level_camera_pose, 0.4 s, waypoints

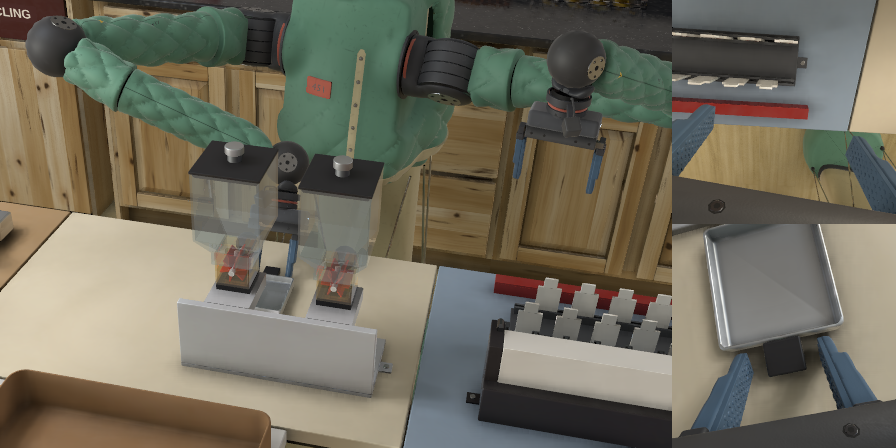R -88 994 1435, -10 85 -52, -98 0 20, 55. L 389 699 1301, 0 100 0, -93 0 36, 110. Camera 1012, 2 53 85, 100 -4 0
R478749609490585448402500520055 L597675575500600500407500536110

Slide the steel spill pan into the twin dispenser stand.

R478749609490585449402500520000
